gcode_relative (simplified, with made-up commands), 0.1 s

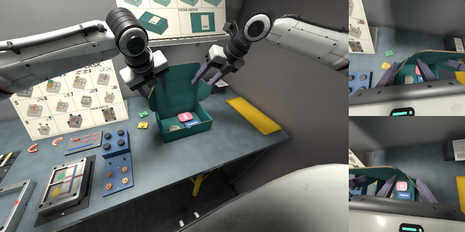R 544 -327 995, 49 20 -85, -13 -94 -31, 69. L 553 -116 994, 48 -25 -84, 5 -95 31, 68. Base. Head -22 44. Camera 146 -31 1253, 67 -27 -69, -38 -93 0

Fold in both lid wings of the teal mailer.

T1 G91 G1 X-1.3 Y0.3 Z0.7 A0.8 B0.2 C-1.6 S68.5
T2 G91 G1 X-0.8 Y-0.6 Z-0.5 A-0.4 B0.5 C1.6 S68.2
